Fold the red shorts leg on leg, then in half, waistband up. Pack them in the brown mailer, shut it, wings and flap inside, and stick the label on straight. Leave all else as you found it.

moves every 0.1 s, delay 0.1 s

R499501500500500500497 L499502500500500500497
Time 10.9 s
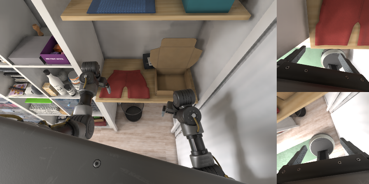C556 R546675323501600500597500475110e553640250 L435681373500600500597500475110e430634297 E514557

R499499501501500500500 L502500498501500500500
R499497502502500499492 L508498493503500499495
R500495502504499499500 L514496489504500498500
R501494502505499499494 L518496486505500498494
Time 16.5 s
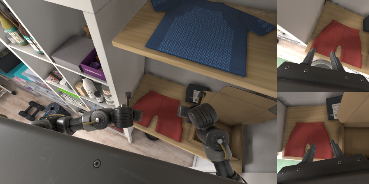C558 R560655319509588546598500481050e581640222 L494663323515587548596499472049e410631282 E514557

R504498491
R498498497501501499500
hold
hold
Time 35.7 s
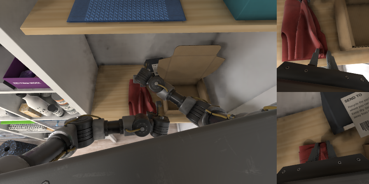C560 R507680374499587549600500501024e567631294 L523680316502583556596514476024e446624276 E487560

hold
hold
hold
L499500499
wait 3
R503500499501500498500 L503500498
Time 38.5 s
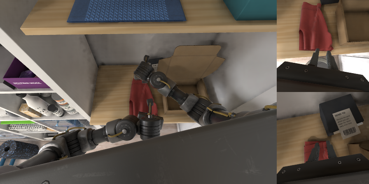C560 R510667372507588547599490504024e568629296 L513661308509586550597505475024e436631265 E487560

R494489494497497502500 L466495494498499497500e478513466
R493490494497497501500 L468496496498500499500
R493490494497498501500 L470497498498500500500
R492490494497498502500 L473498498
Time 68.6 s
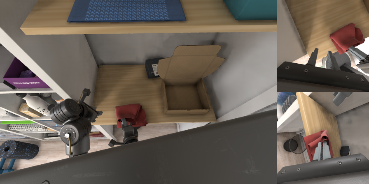C560 R479674306469545584499412547004e562641237 L448659313524591535583500444031e451640223 E487560

R500507496503499500500
R500506496502500500513
R500504497501500500500
hold
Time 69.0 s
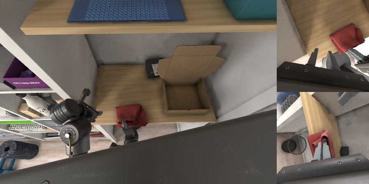C560 R479677304468542585498410544008e562641236 L448659313524591535583500444031e451640223 E487560

hold
hold
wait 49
R500500496
R501500494
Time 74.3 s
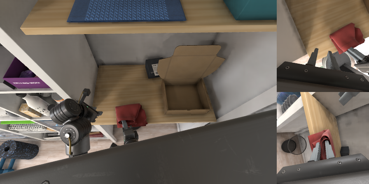C560 R479677304468542585498410544017e562641236 L448659313524591535583500444031e451640223 E487560

R501500492
R502500491
R502500490
R502500489
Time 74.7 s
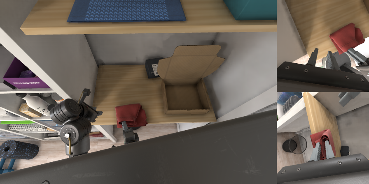C560 R480677301468542585498410544017e563641234 L448659313524591535583500444031e451640223 E487560

R502500489
R502500488
R502499488
R503499488
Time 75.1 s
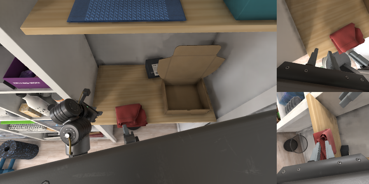C560 R481676296468542585498410544017e564640231 L448659313524591535583500444031e451640223 E487560

R502500490
R502500491
hold
Re497500501
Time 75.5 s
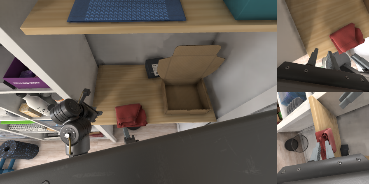C560 R482676293468542585498410544017e565639228 L448659313524591535583500444031e451640223 E487560

R499501499
hold
R500501499501500499512
R501502500501502499500
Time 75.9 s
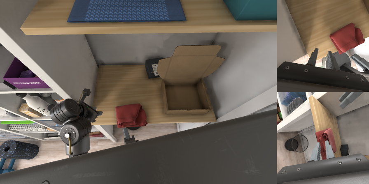C560 R482676293468542585498410543019e564639226 L448659313524591535583500444031e451640223 E487560

R501504500502503499526
R502505500502505499500
R503506501503506498520e484499496
R502507501503506498500e483498493
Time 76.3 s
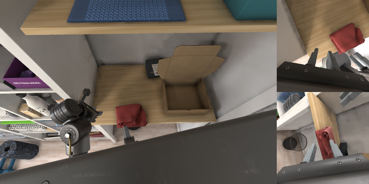C560 R483677293473540588499409541052e562639225 L448659313524591535583500444031e451640223 E487560

R502507500503505498515e483498494
R502505500502505498500e485497496
R502504500502504499500e486498497
R501503502e491499500
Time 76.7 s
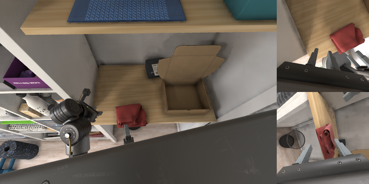C560 R484679294481537591499407538074e556637220 L448659313524591535583500444031e451641223 E487560

R501502505500501499500e494501503
R500501510
R500501514500500500500
R499501515
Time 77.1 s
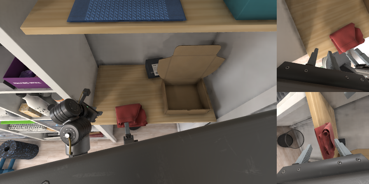C560 R484680297483537591499407537074e553636219 L448659313524591535583500444031e451640223 E487560

R500501515
R500502513
R500504511
R499508506
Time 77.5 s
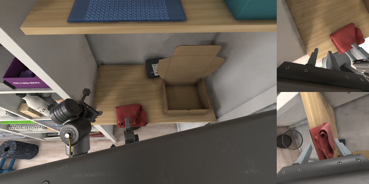C560 R484680304483537591499407537074e553638224 L448659313524591535583500444031e451640223 E487560

R500512503
R500513501
R500512500
R499508499
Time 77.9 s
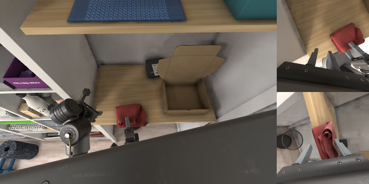C560 R484685305483537591499407537074e552638226 L448659313524591535583500444031e451640223 E487560

hold
R500501499
hold
R500501499
hold
R499502499
R499504499
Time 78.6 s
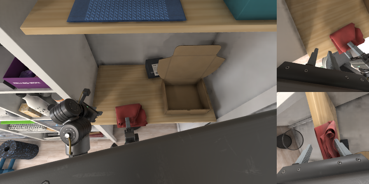C560 R484686306483537591499407537074e552638226 L448659313524591535583500444031e451640223 E487560

R500505499
R500504499
R500503499
R500502499
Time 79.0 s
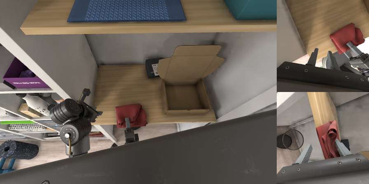C560 R484687305483537591499407537074e551638226 L448659313524591535583500444031e451640223 E487560

R500502499
R500502499
R500502499
R500502499
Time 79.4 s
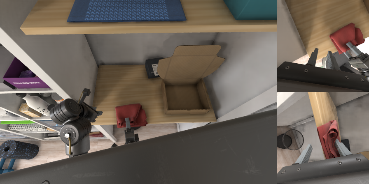C560 R484688306483537591499407537074e551638226 L448659313524591535583500444031e451640223 E487560

R500502499
R499503499
R499503498
R500502496
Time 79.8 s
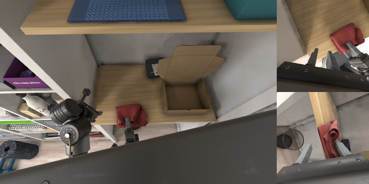C560 R484688306483537591499407537074e551638226 L448659313524591535583500444031e451640223 E487560

R501502494
R500502493
R500502492
R500502492
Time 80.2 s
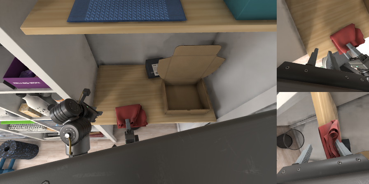C560 R484689304483537591499407537075e550638225 L448659313524591535583500444031e451640223 E487560

R500502494
hold
hold
hold
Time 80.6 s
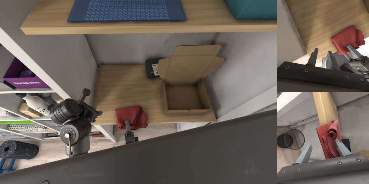C560 R484689302483537591499407537075e550638224 L448659313524591535583500444031e451640223 E487560

R500499499500500500491
R500497500500500500482
R500497501
R500496501500500500474
R500496501
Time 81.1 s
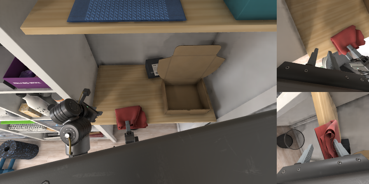C560 R484688302483537591500407537059e551638224 L448659313524591535583500444031e451640223 E487560

R500498500500500499491
R499497501500500500500
R500498500499500500490
R500496500
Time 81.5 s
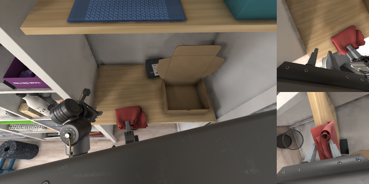C560 R484686303483536592499407536040e552638224 L448659313524591535583500444031e451640223 E487560

R500497499499500500490
R499495499500500500490
R500494498500500500493
R500493498
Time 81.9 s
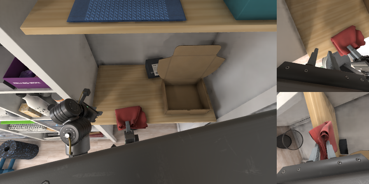C560 R484683304483536592500407537021e552638224 L448659313524591535583500444031e451640223 E487560

R499494499500500500492
R499495501500500500492
R499495502500500500493
R500497501500500500494
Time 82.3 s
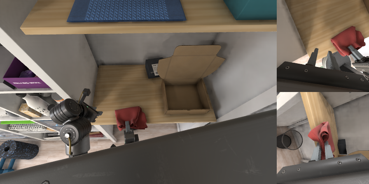C560 R484680304483536592500407537013e553638224 L448659313524591535583500444031e451640223 E487560

R500499500500500500494
R500500499500500500494
R500501499500500500494
hold
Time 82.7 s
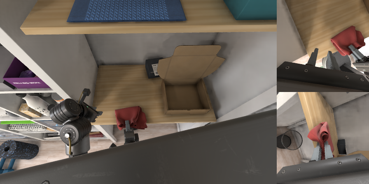C560 R484679304483537591500407537012e553638224 L448659313524591535583500444031e451640223 E487560

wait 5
R500495500499499500500
R500490501
R501487502498498500500
R501485503497498500500
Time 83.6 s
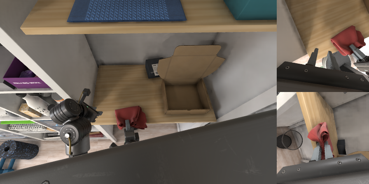C560 R484677305482538591500408538012e555638224 L448659313524591535583500444031e451640223 E487560

R501484504497498501500
R501482505497498501500
R501481506497498501500
R502481507497498501500
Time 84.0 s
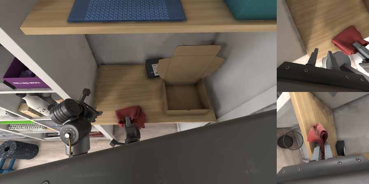C560 R485670307479542588499410543011e558638224 L448659313524591535583500444031e451640223 E487560

R502481508496498501500
R502481509496497501500
R503481510496497501500e498504518
R504481511496498501500e495504519
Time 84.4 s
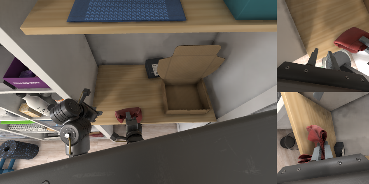C560 R486661311475547585499412548011e559639226 L448659313524591535583500444031e451640223 E487560

R503481512496498501500
R502483512496498501500
R503484513497498501500
R503484514497498501500
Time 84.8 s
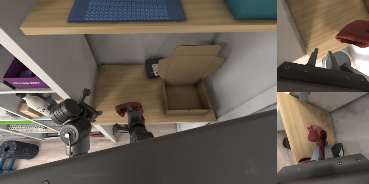C560 R488653316472552581499416554011e558640230 L448659313524591535583500444031e451640223 E487560

R503485514496498501500
R503486513496499501500
R503488512497499501500e483500516
R503490512498499501500e481499511
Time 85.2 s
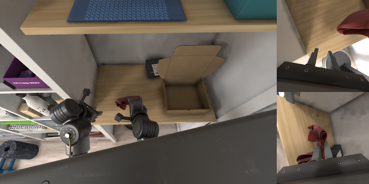C560 R489647323469556577499419558010e553640234 L448659313524591535583500444031e451640223 E487560

R502491511498499500500e482499513
R502492508498499500500e485500517
R502495504e492501516
Re495502513
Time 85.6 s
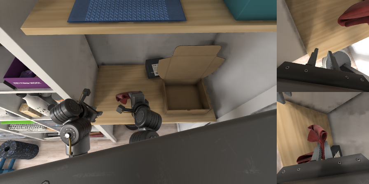C560 R490643328467558574499421561010e548640236 L448659313524591535583500444031e452640223 E487560

hold
R499500498
hold
hold
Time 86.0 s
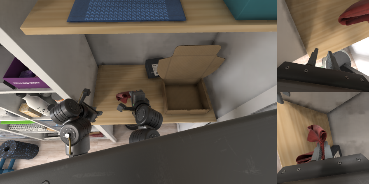C560 R491642329467558574499421561010e547640236 L448659313524591535583500444031e451640223 E487560

hold
hold
hold
hold
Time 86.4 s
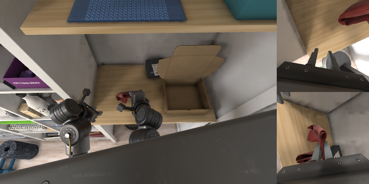C560 R491642329467558574499421561010e547640236 L448659313524591535583500444031e451640223 E487560

hold
Le494500511
Le486502512
Le483502512
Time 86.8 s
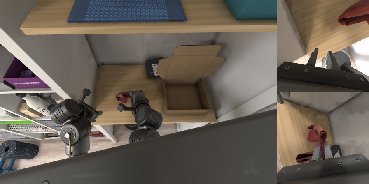C560 R491642329467558574499421561010e547640236 L448659313524591535583500444031e450641223 E487560

hold
hold
hold
hold
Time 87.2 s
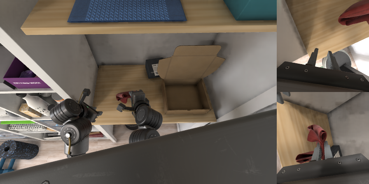C560 R491642329467558574499421561010e547640236 L448659313524591535583500444031e446641223 E487560

Re501503517
Re506504527
R499501499499499500500e509504533
R500501499e505503526
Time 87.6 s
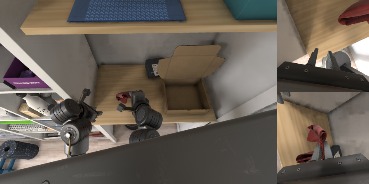C560 R491642329467558574499421561010e549640239 L448659313524591535583500444031e446641223 E487560

R500500498500500500500e500501517
hold
hold
hold
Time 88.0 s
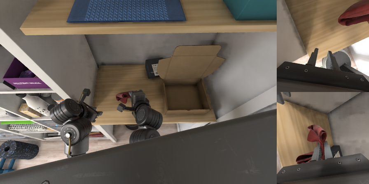C560 R490642329466558574499421561010e551641243 L448659313524591535583500444031e446641223 E487560

R500500499
B496500494
B487500479
B477501460
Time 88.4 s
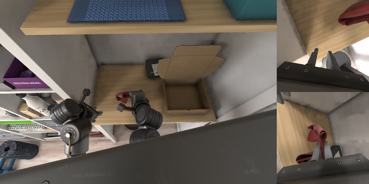C561 R491643328466558574499421562010e551641242 L448659313524591534583500444031e446641222 E487560

R502498495 L502499496 B470502446
B467502444
B471501452
B480501467
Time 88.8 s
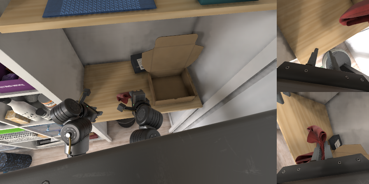C560 R491642329466558574499421561010e550641244 L448659313524591535583500444031e445641223 E487560

R495502501 B492500485
R491503503 L493504503
hold
hold
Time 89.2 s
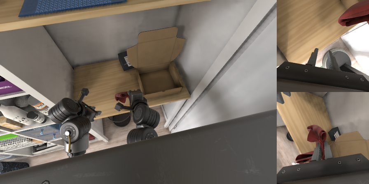C560 R484642331466557574500421561010e539641248 L442658316523591535583501444031e438641228 E487560

L489504501
hold
hold
L505499498
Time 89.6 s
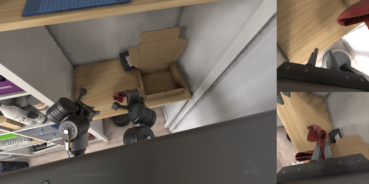C560 R485643331467559574498421562010e543640246 L443660315524591535583499444031e445641227 E487560

hold
hold
R507498495
E502499
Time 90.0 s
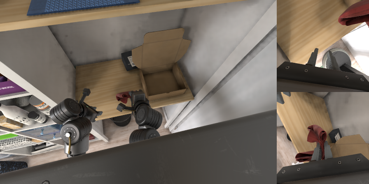C560 R490643329466558574499421562010e550641243 L448659313524591535583500444031e445641223 E487560

E512495
E525489
E531487
hold
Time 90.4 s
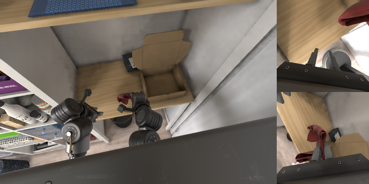C559 R491643330469558575502421561010e545641243 L448659316525591534580500440031e443641228 E490559

L498501499
hold
hold
hold
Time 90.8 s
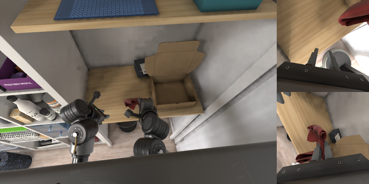C558 R502643328476559577506421561010e552642236 L458660318528591531575499434031e446642229 E494557

hold
hold
hold
R496500500
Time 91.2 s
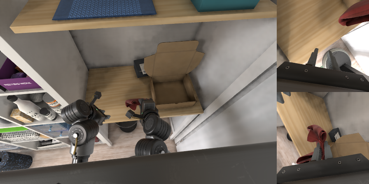C557 R501643328475558578506421561010e550642237 L457660318528591532575500434031e443642229 E494557

hold
hold
hold
hold
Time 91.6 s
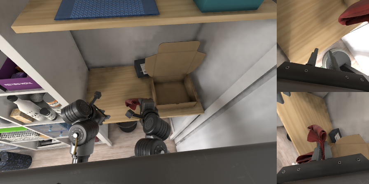C558 R502643328476558578506421561010e552642236 L458660318528591531575500434031e445642229 E494557

hold
hold
hold
hold
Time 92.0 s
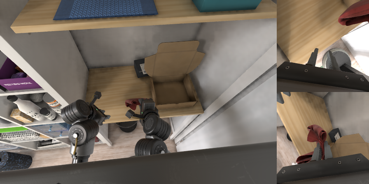C558 R502643328476558578506421561010e551642236 L458660318528591531575500434031e445642229 E494557

hold
hold
hold
hold
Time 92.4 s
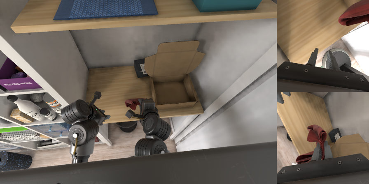C558 R502643328476558578506421561010e551642236 L458660318528591532575500434031e445642229 E494557

hold
hold
hold
hold
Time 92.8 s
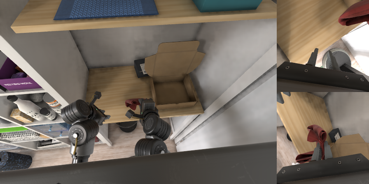C558 R502643328476558578506421561010e552642236 L458660318528591531575500434031e445642229 E494557

hold
hold
hold
R499499498 L500500499
